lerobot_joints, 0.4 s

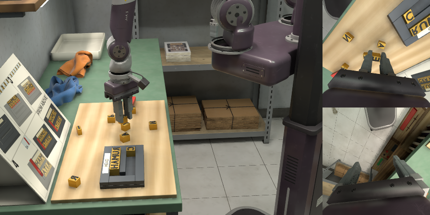R joints -15 8 31 120 0 22 15, 331 -115 200, 0 0 -100, 0 100 0, 94. L joints 52 32 34 104 4 11 -57, 261 446 87, 1 -1 -100, 1 100 -1, 24. Torso joints 800. Base. Camera -659 1137 675, 66 -61 -44, -69 -73 -2
{"right_j1.pos": -15.1, "right_j2.pos": 7.6, "right_j3.pos": 31.2, "right_j4.pos": 119.6, "right_j5.pos": 0.2, "right_j6.pos": 21.7, "right_j7.pos": 14.9, "right_grip.pos": 100, "left_j1.pos": 52.5, "left_j2.pos": 32.2, "left_j3.pos": 33.5, "left_j4.pos": 103.8, "left_j5.pos": 4.0, "left_j6.pos": 10.9, "left_j7.pos": -56.8, "left_grip.pos": 26, "t1.pos": 799.7, "forward.pos": 0.0, "left.pos": 0.0, "turn_left.pos": 0.0}

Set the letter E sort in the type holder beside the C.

{"right_j1.pos": -15.0, "right_j2.pos": 7.5, "right_j3.pos": 31.3, "right_j4.pos": 119.6, "right_j5.pos": 0.1, "right_j6.pos": 21.7, "right_j7.pos": 15.0, "right_grip.pos": 100, "left_j1.pos": 71.0, "left_j2.pos": 33.5, "left_j3.pos": 33.3, "left_j4.pos": 101.8, "left_j5.pos": 0.6, "left_j6.pos": 11.8, "left_j7.pos": -100.7, "left_grip.pos": 12, "t1.pos": 799.7, "forward.pos": 0.0, "left.pos": 0.0, "turn_left.pos": 0.0}
